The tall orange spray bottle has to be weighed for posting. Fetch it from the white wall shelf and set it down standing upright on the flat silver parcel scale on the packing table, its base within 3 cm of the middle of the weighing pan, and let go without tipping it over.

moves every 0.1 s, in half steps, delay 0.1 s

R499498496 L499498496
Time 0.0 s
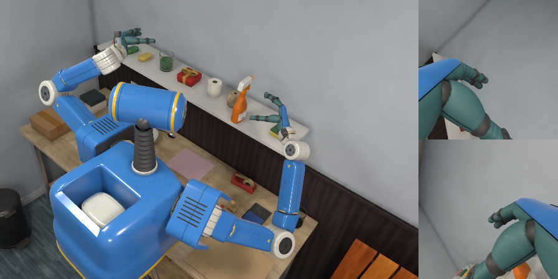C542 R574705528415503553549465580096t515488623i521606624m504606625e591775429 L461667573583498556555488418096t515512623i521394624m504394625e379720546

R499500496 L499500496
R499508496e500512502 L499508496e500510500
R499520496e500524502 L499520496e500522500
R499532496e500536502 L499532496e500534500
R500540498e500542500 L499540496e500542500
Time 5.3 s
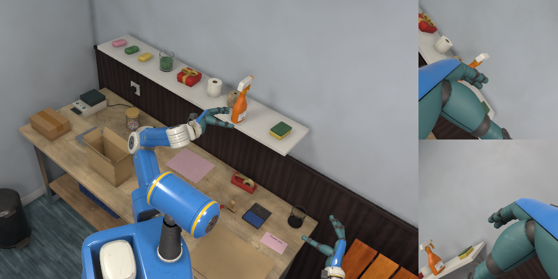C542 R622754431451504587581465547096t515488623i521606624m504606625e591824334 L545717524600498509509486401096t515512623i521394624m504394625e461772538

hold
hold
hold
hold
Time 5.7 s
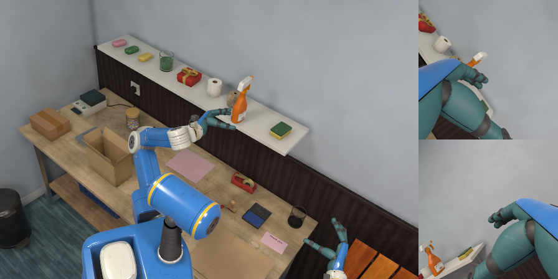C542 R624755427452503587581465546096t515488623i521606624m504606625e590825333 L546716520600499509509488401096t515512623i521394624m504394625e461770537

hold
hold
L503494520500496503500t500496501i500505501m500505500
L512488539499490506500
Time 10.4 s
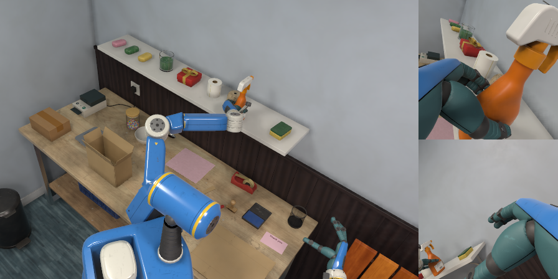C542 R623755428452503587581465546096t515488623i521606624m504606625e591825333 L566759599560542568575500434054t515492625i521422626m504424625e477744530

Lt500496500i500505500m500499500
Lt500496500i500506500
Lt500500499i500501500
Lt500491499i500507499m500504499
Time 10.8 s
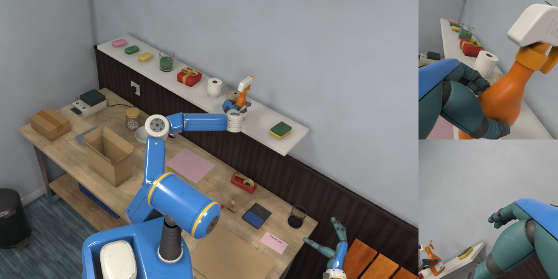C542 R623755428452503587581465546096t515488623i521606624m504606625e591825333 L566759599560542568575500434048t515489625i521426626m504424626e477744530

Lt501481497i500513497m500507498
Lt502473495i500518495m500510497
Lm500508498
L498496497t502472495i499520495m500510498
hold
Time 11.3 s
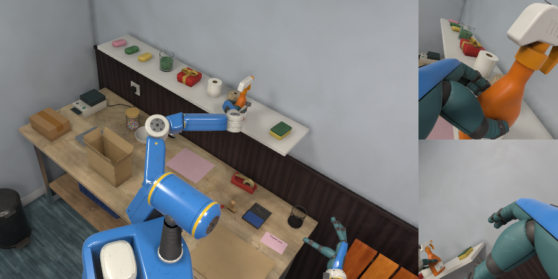C542 R623755428451503587581465546096t515488623i521606624m504606625e591825333 L566759599560542568575500434044t515487624i521428625m504428625e477744530

hold
Li499519495
hold
L496488495
L494472492
L485450484502504499500
L474426470502512499500
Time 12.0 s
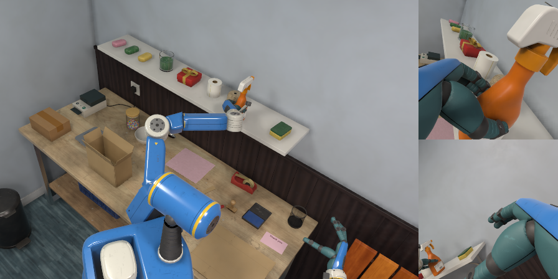C542 R623755429452503587581465546096t515488623i521606624m504606625e591825333 L566758599560543568575500434044t514487624i521428626m504428625e476744530

L461428457502522499500
L454450450502530499500
L456480456502530499500t505472494
L467492467500526500500
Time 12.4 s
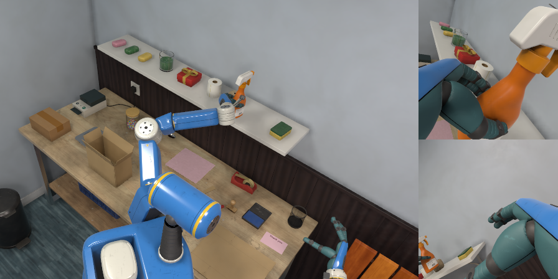C542 R623755428451503587581465546096t515488623i521606624m504606625e591825333 L560746593568543559566500425044t513487624i521428626m504428625e466753534

L481496479500518500500
hold
hold
hold
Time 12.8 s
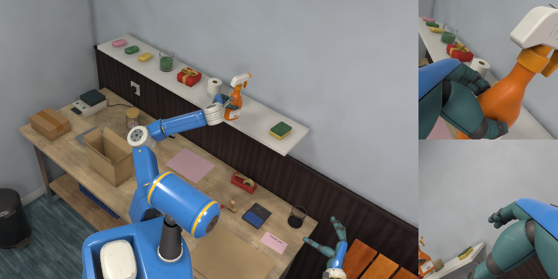C542 R623755429452504587581465546096t515488623i521606624m504606625e591825333 L556747589575543550555500417044t514487624i521428626m504428625e461766536

Lt506472495
hold
hold
L495492494
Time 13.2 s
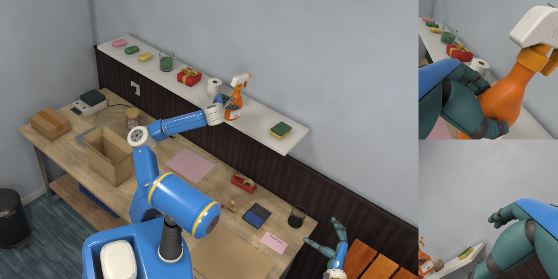C542 R623755428451503587581465546096t515488623i521606624m504606625e591825333 L556746588575543550555500417044t515487624i521428626m504428625e461765536

hold
hold
hold
hold
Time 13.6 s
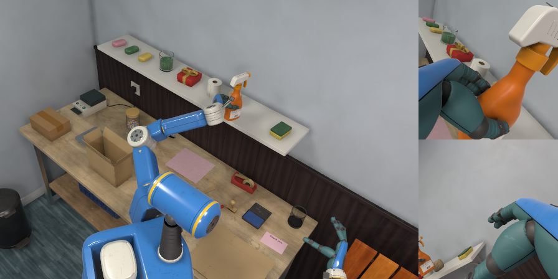C542 R623755429451503587581465546096t515488623i521606624m504606625e591825333 L556746588575543550555500417044t515487624i521428626m504428625e461766536

B497503500
B492507500
B488512500
B484516500
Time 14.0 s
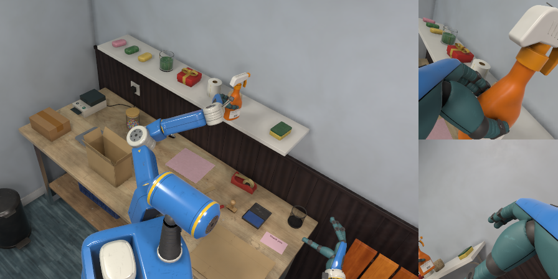C542 R622755429451503587581465546096t515488623i521606624m504606625e589825334 L555746589575543550555500417044t515487624i521428626m504428625e459766537

B481520500
B477524500
R494496502 B474528500
B470531500
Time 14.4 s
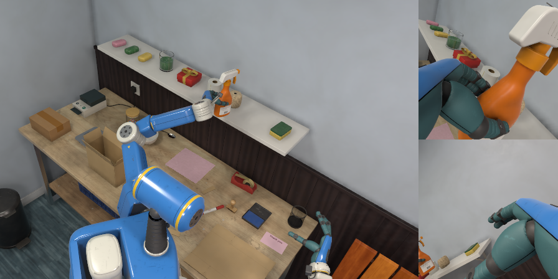C542 R610755435451503587581465546096t515488623i521606624m504606625e579825339 L543746594575543550555500417044t515487624i521428626m504428625e449766542

B467534500
B463537500
Lt503471494 B461540500
B459543501
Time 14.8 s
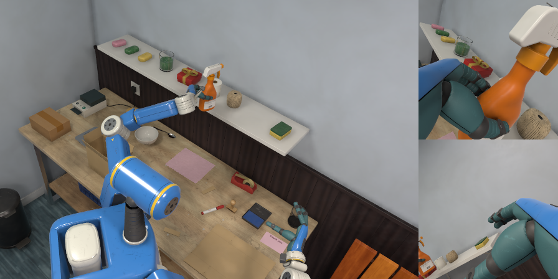C542 R591755444451503587581465546096t515488623i521606624m504606625e560825348 L524746604575543550555500417044t515487624i521428626m504428625e431766551

B456546501
B454548500
B452549500
B451551500
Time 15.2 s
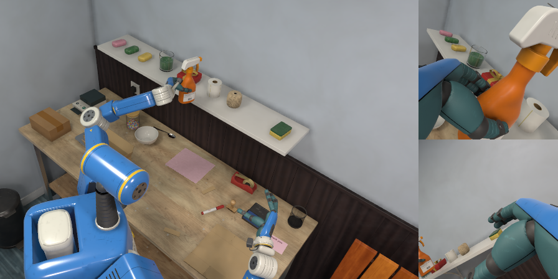C542 R566755456451503587581465547096t515488623i521606624m504606625e536825360 L499746616575543550556500417044t514487624i521428626m504428625e406766562

B449553500
B448554500
B447554501
B447555501
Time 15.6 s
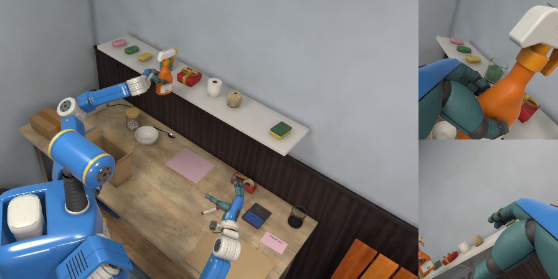C542 R538755470451503587581465547096t515488623i521606624m504606625e509825373 L470746630575543550556500417044t514487624i521428626m504428625e379766576

B448554500
B448554500
B448554500
B450552500
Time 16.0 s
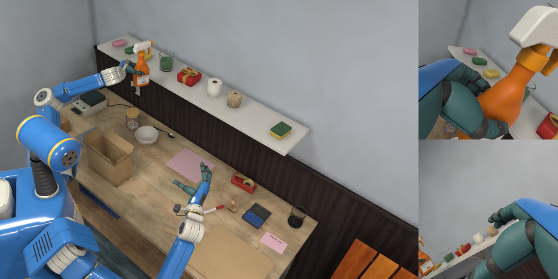C542 R508755485451503587581465547096t515488623i521606624m504606625e480825387 L441746644575543550556500417044t514487624i521428626m504428625e349766590

Lt505471494 B450551501
B452549501
B454548500
B457545500
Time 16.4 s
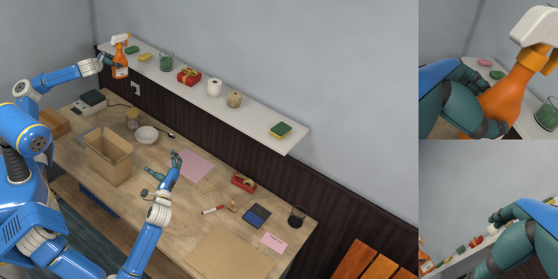C542 R481755498451504587581465547096t515488623i521606624m504606625e452825401 L413746658575542550556500417044t515487624i521428626m504428625e321765603

B458543500
B461540500
B463538500
B466535500
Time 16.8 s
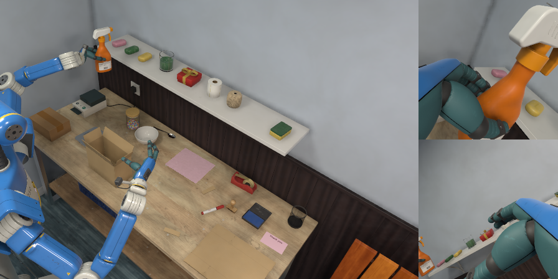C542 R458755509451503587581465547096t515488623i521606624m504606625e429825412 L391746669575543550556500417044t515487624i521428626m504428625e298765614

B470532501
B473528501
B477524500
B481520500
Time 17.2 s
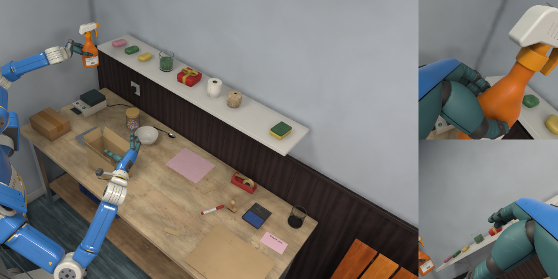C542 R441754518451504587581465547096t515488623i521606624m504606625e411825421 L373746677575542550556499417044t515487624i521428626m504428625e281765623

B484517500
B488512500
B492508500
B496504500
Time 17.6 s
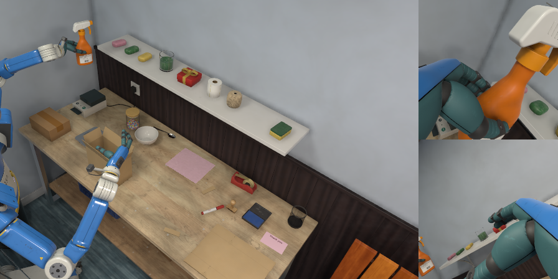C542 R433755521451504587581465547096t515488623i521606624m504606625e402825425 L365746681575542550556500417044t515487624i521428626m504428625e272765627

hold
hold
hold
hold
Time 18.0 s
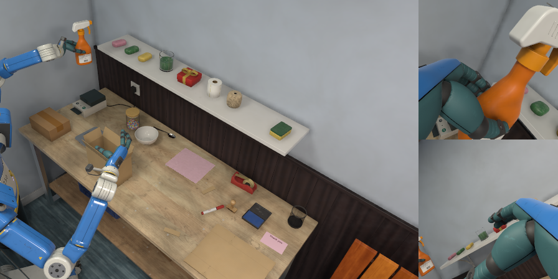C542 R433755521451503587581465547096t515488623i521606624m504606625e401825426 L365746680575543550556500417044t515487624i521428626m504428625e270765628

hold
L493498498
L493516500502508499500
L494542505502516499500
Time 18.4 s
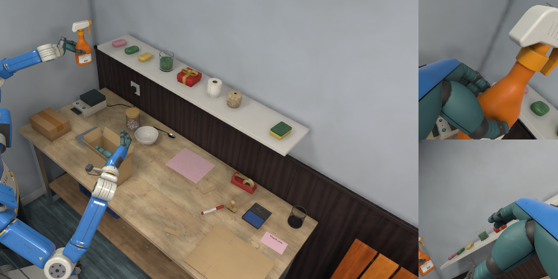C542 R433755521451503587581465547096t515488623i521606624m504606625e401825426 L365747681575542550556500417044t515487624i521428626m504428625e270766628

L493572513502522499500
L489596519500526497500
L487610520500528497500
L488612514502528499500
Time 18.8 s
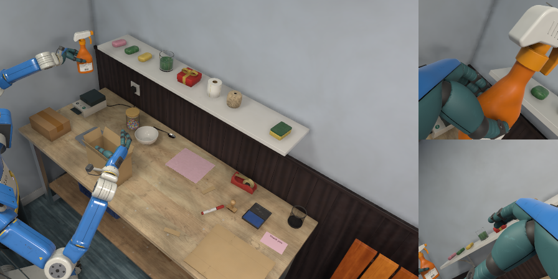C542 R433755521451503587581465547096t515488623i521606624m504606625e401825426 L364764684583542538542500409044t515487624i520428626m504428625e264782628

L491614512502524499500e462578474
L493612508502520499500
L493612508502518499500
L494612505502516499500
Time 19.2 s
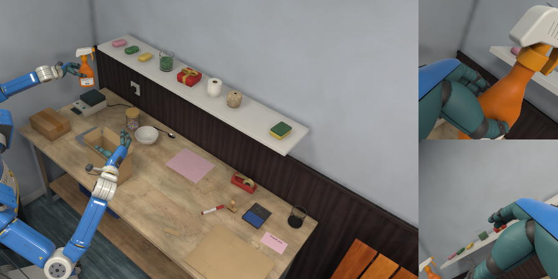C542 R433755521451503587581465547096t515488623i521606624m504606625e401825426 L363788687588541524527500404044t515487624i520428626m504428625e256799623

L494614505502514499500
L494614505500514497500
L494614505499512498500
L495616504500510500500
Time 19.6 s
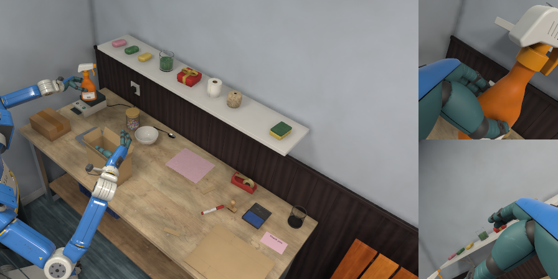C542 R433755521451503587581465547096t515488623i521606624m504606625e401825426 L362812689590540515517501401044t515487624i520428626m504428625e252811617

L496612501502508499500
L497614500502506499500
L497612500500506500500e521566471
L497612500500504500500e530576464
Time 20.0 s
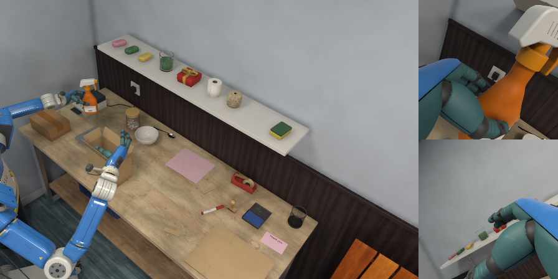C542 R433755521451503587581465547096t515488623i521606624m504606625e401825426 L362837690591540511511501401044t515487624i520428626m504428625e253821612

L496614498500504500500e538576461
L498614497e537564466
L498614497e536550475
L498612497e536538485
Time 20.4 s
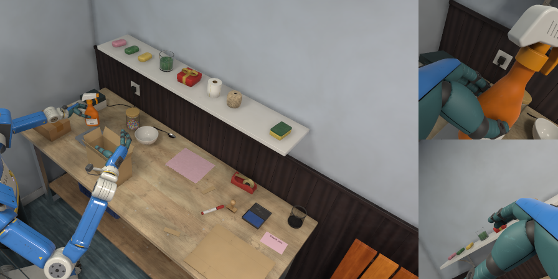C542 R433755521451503587581465547096t515488623i521606624m504606625e401825426 L362861690591540508509501400044t515487624i520428626m504428625e259836605

L498604497e535524493
L498590497502502499500e531512504
L498562497e525504509
L496538498500500500500
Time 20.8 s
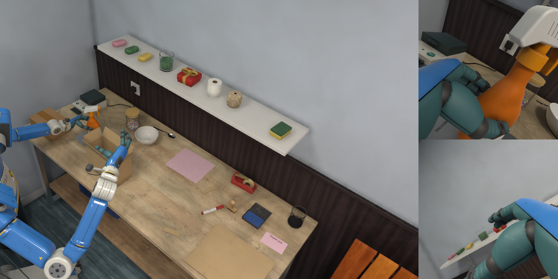C542 R433755521451503587581465547096t515488623i521606624m504606625e401825426 L362882690591540508508501400044t515487624i520428626m504428625e266841603

L498522497
L496518495
L496510495
hold
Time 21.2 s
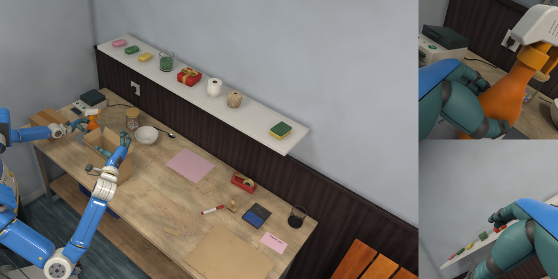C542 R433755521451503587581465547096t515488623i521606624m504606625e401825426 L362887690592539508508502400044t517487624i521428626m504428625e268841604

hold
Lt501472495m500509497
hold
L496508498t500485499i500510498m500504499
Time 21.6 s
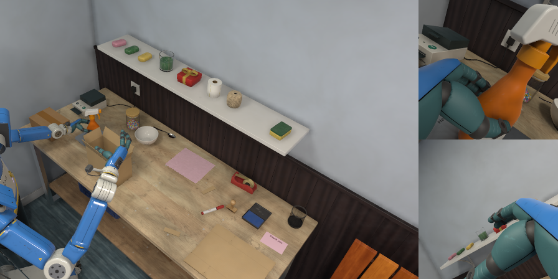C542 R433755521451503587581465547096t515488623i521606624m504606625e401825426 L362887690592539508508502400044t518487624i521428626m504429625e269841605

Lt500499500i500499500m500500501
L496506498t500502500i500497500m500497500
Lt500503499i500495500m500495500
L497500500t499508500i500487500m500489500
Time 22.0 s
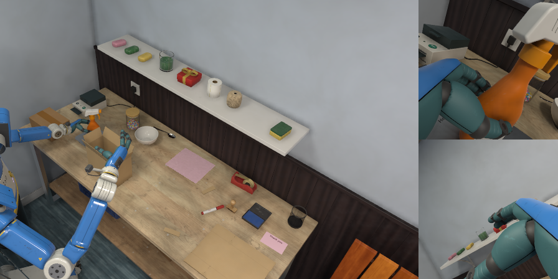C542 R433755521451503587581465547096t515488623i521606624m504606625e401825426 L362888690592540508508501400048t518490625i521426626m504427625e269841605

Lt498519499i500477500m500477500
L490490497t498514500
L478486494t498507499m500486499
L461478495t499499500m500495500
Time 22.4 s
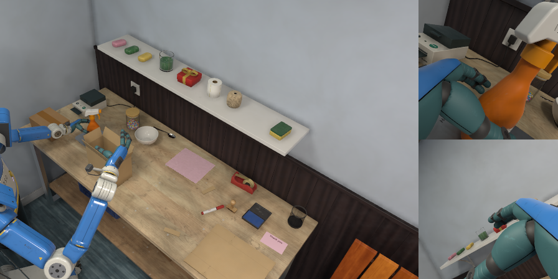C542 R433755521451503587581465547096t515488623i521606624m504606625e401825426 L361887690591540508508501400086t516506624i521404626m504405625e268841605

L447470493
L430458491
L413444489
L404430490
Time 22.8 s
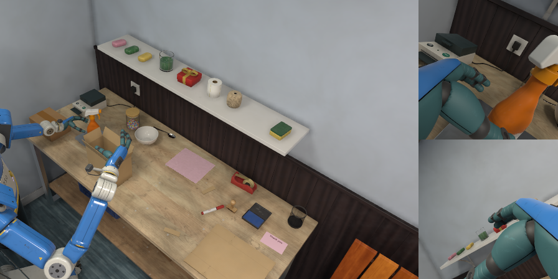C542 R433755521451503587581465547096t515488623i521606624m504606625e401825426 L349881689591540508508501400087t516505624i521403626m504402625e258837603

L406422489
L411416490
L419414489
L433422491
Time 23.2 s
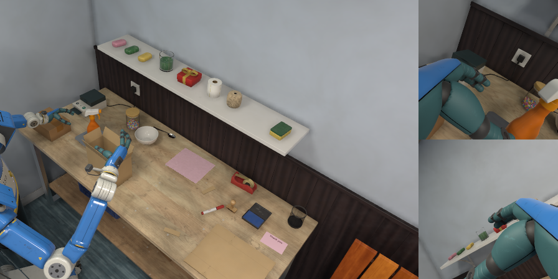C542 R433755521451503587581465547096t515488623i521606624m504606625e401825426 L331866688591540508508501400087t516504624i521403626m504402625e241822601

L451438492
L471458495
L488478497
hold
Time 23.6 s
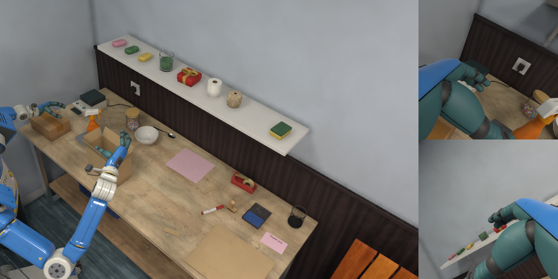C542 R433755521451503587581465547096t515488623i521606624m504606625e401825426 L322856687591540508508501400087t516504624i521403626m504402625e231808600

hold
hold
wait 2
L499496498
L500498500
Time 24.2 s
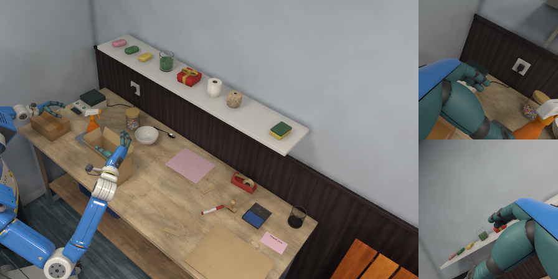C542 R433755521451503587581465547096t515488623i521606624m504606625e401825426 L322855687591540508508501400087t516504624i521403626m504402625e231807600

hold
hold
hold
hold
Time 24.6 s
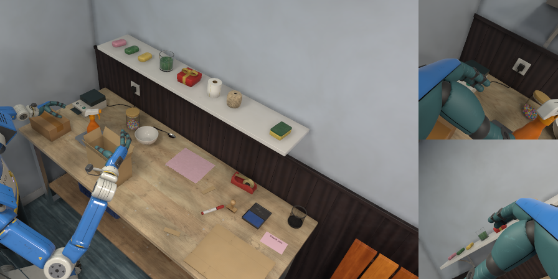C542 R433755521451503587581465547096t515488623i521606624m504606625e401825426 L322856687591540508508501400087t516504624i521403626m504402625e231807600

hold
hold
hold
hold
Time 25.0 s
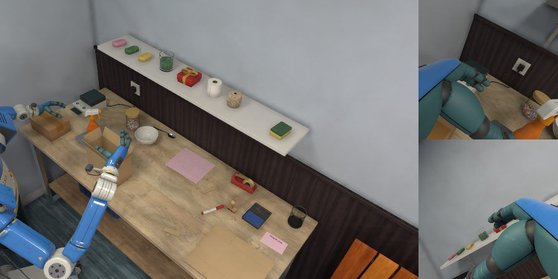C542 R433755521451503587581465547096t515488623i521606624m504606625e401825426 L322855687591540508508501400087t516504624i521403626m504402625e231807600

hold
hold
hold
hold
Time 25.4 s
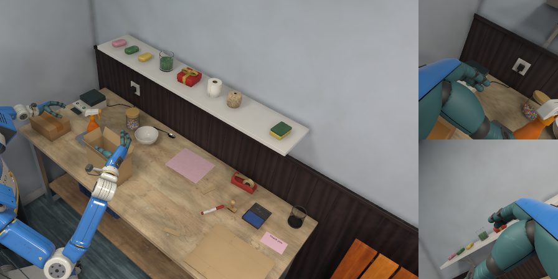C542 R433755521451503587581465547096t515488623i521606624m504606625e401825426 L322856687591540508508501400087t516504624i521403626m504402625e231807600

done
